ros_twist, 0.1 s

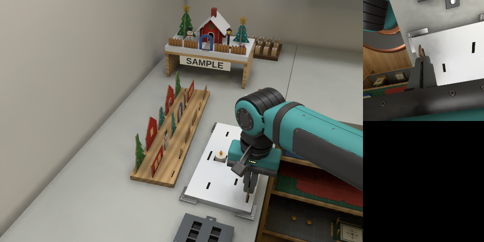R 292 -28 882, 0 -1 -100, 87 50 0, 2. Camera -29 444 1497, 62 -51 -60, -64 -77 -1

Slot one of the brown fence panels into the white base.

twist: {linear: {x: -0.002, y: 0.005, z: -0.033}, angular: {x: 0.00, y: 0.00, z: 0.00}}
gripper: {position: 0.000}
